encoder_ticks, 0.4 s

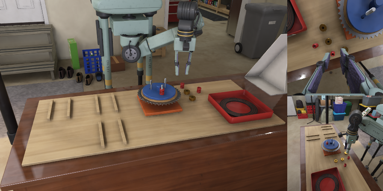R joints -71 112 64 96 64 111 -17, 651 135 110, 1 0 -100, -32 -95 0, 29. Torso joints 603. Base. Camera 1520 -257 520, -84 21 -50, 24 97 1
1237,3321,2775,3145,2774,3307,1860,29,603,0,0,2048

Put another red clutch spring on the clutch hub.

1166,3302,2820,3231,2780,3245,2008,29,603,0,0,2048
